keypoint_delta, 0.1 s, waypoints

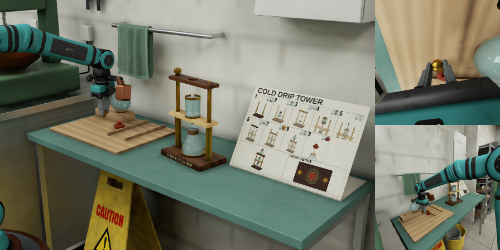R -355 600 2022, 0 100 0, 45 0 89, 26. Camera 1466, 0 31 95, 100 0 0

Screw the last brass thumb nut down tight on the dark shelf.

R514488481513499522485499479
